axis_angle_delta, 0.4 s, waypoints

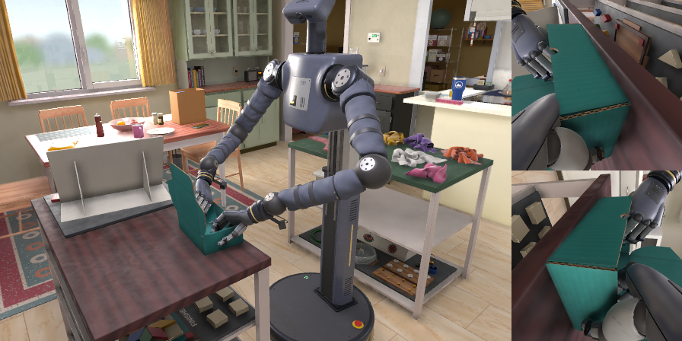R 551 -42 858, 74 9 -67, -10 99 3, 28, tips 16 32 126, 21 78 126, 3 72 128, -14 70 123, -29 67 110. L 525 163 846, 77 10 -62, -13 99 1, 3, tips 8 -38 124, 24 -56 125, 4 -57 125, -13 -57 121, -29 -57 109. Base. Camera 901 1135 1468, -44 -83 -34, -88 47 -2

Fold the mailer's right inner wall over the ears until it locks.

right position: 0.3 0.0 -0.2; rotation: -0.61 0.77 -0.19 0.2; gripper: 0.3; thumb: 0.2 2.5 -0.7; index: 0.0 -0.8 0.0; middle: 0.1 -1.2 -0.2; ring: 0.2 -1.7 -0.2; little: 0.2 -1.2 -0.2
left position: -0.1 0.3 -1.5; rotation: 0.85 -0.50 -0.19 0.6; gripper: 0.0; thumb: 1.1 -3.6 -1.8; index: -0.4 1.7 -0.7; middle: 0.0 0.7 -0.3; ring: 0.1 0.6 -0.2; little: 0.1 0.2 -0.1
base: 0.0 0.0 0.0
